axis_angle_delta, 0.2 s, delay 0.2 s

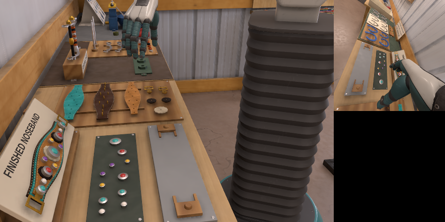R 441 -403 264, 0 0 -100, 100 0 0, 96, tips 15 -12 123, 21 106 124, 4 106 125, -13 107 122, -28 104 102. Base. Camera 1223 -107 498, -85 -26 -46, -29 96 0

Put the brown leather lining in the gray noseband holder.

position: 0.0 -0.8 -0.9; rotation: 0.22 0.06 -0.97 2.6
base: 0.0 0.0 0.0
